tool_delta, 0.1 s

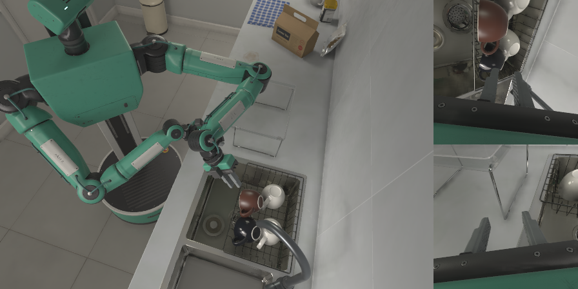R 24 925 632, 87 47 15, 17 -1 -99, 51. L 74 863 393, 54 75 -37, 73 -64 -23, 23. Camera 1840, 1 84 54, 100 -1 0

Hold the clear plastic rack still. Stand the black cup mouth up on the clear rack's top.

R500500500 L477485515498495472500
